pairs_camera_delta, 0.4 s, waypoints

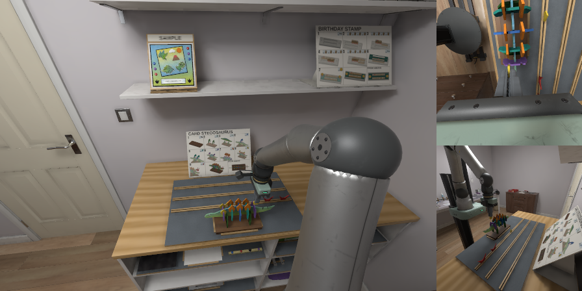R 166 232 723, 0 84 55, -12 -54 83, 3. Base. Camera 1603, 0 -84 -55

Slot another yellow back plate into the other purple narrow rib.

position x=+2 y=+17 z=+10 rotation rx=+0.1 ry=+0.1 rz=-0.1 grip=-3 | base forward=+0 left=+0 turn_left=+0.0
